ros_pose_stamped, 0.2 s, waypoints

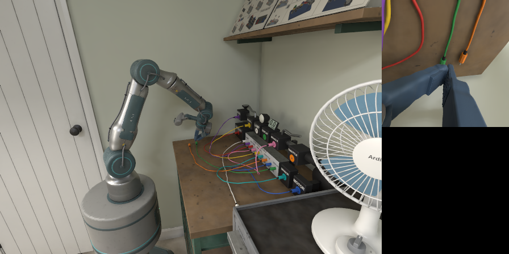R 435 298 51, -15 52 -84, -94 18 29, 0. Base. Camera 268 -860 568, 11 93 -35, 99 -14 -7
pose: {position: {x: 0.4354, y: 0.2980, z: 0.0514}, orientation: {x: -0.582, y: 0.763, z: 0.264, w: 0.100}}
gripper: {position: 0.0000}
base: {forward: 0.0000, left: 0.0000, turn_left: 0.000}

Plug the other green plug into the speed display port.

pose: {position: {x: 0.4377, y: 0.3049, z: 0.0517}, orientation: {x: -0.625, y: 0.753, z: 0.202, w: -0.026}}
gripper: {position: 0.0164}
